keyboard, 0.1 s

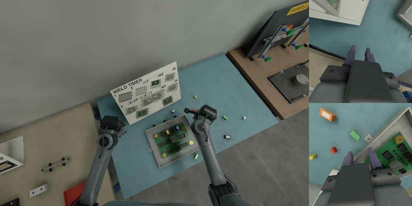R 258 794 174, 0 100 0, -27 0 -96, 48. L -203 778 121, 0 100 0, 65 0 -76, 32. Base. Camera 1714, 0 93 36, 100 0 0

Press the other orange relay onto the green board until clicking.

R> d11 w4 e4
